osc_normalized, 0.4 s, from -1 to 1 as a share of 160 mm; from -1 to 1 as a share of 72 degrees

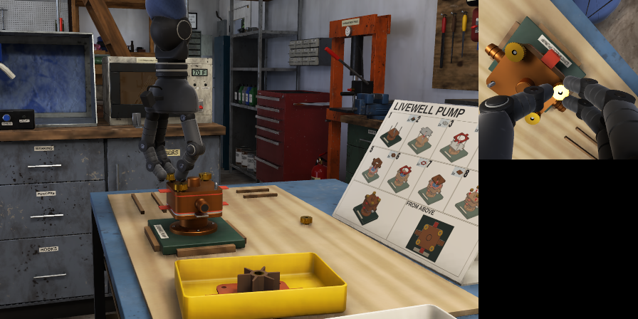R 543 64 136, 1 0 -100, -48 87 0, 12, tips 0 -18 176, 15 16 177, -15 17 177. Base. Camera 152 -927 331, 47 87 -16, 88 -47 1

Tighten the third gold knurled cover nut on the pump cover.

[-0.009, 0.004, 0.000, 0.001, -0.002, -0.576, 1.00, 0.000, 0.000, 0.000, 0.000, 0.000, 0.000, 0.000, 0.000, 0.000, 0.000, 0.000, 0.000]
